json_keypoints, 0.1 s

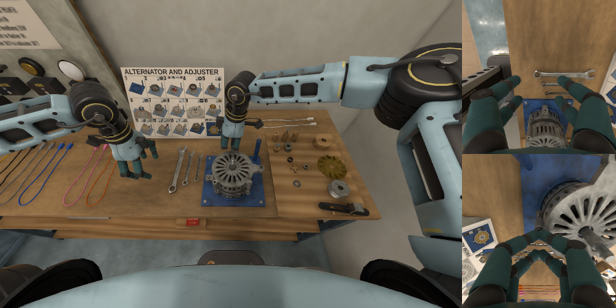R 480 12 134, 0 17 -99, -100 -5 0, 0, tips 18 -6 130, 19 6 129, -19 5 131, -19 -5 132. L 379 260 164, 1 0 -100, 100 0 1, 55, tips 19 35 132, 19 -36 131, -19 -35 131, -19 35 131. Base. Head 0 54. Camera 125 1 578, 58 0 -81, 0 -100 0
{"right": {"points": [480.3, -8.3, 252.3, 489.8, 12.4, 134.1, 469.8, 11.4, 134.0], "thumb": [18.2, -5.6, 129.9], "index": [18.6, 5.7, 129.3], "middle": [-18.6, 5.4, 131.5], "ring": [-18.6, -5.3, 131.5]}, "left": {"points": [377.9, 260.0, 283.7, 415.9, 259.7, 163.9, 341.1, 260.0, 163.5], "thumb": [18.7, 35.5, 131.5], "index": [18.6, -35.6, 131.3], "middle": [-18.6, -35.2, 131.1], "ring": [-18.6, 34.6, 131.1]}, "base": [0.0, 0.0, 0.000], "head": [0.001, 0.950]}

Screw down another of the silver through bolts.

{"right": {"points": [478.8, -8.6, 249.6, 499.2, 2.9, 131.5, 482.7, 14.3, 131.4], "thumb": [18.4, 3.2, 125.8], "index": [18.6, -7.3, 122.7], "middle": [-18.6, -12.6, 121.7], "ring": [-18.6, 12.6, 121.9]}, "left": {"points": [378.5, 260.1, 283.5, 416.4, 259.9, 163.7, 341.8, 260.2, 163.4], "thumb": [18.7, 36.1, 131.4], "index": [18.6, -35.5, 131.4], "middle": [-18.6, -35.1, 131.3], "ring": [-18.6, 34.3, 131.2]}, "base": [0.0, 0.2, 0.000], "head": [0.000, 0.950]}
